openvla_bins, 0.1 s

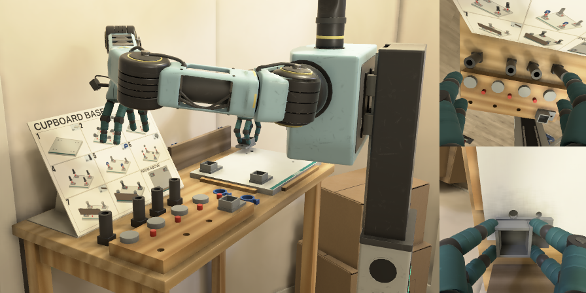R 103 -28 1892, 0 96 27, -54 22 -81, 34, tips 19 -24 130, 19 26 131, -19 26 131, -19 -24 131. L -230 -35 1254, 0 96 27, 38 -25 89, 112, tips 19 66 131, 19 -66 131, -19 -66 131, -19 66 131. Base. Camera 512, 0 -96 -27

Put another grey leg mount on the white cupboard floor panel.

130 129 127 128 127 128 44 128 128 128 128 128 128 128 128 128 128 128 128 128 128 128 128 128 128 255 128 128 128 128 128 128 128 128 128 128 128 128 128 128 128
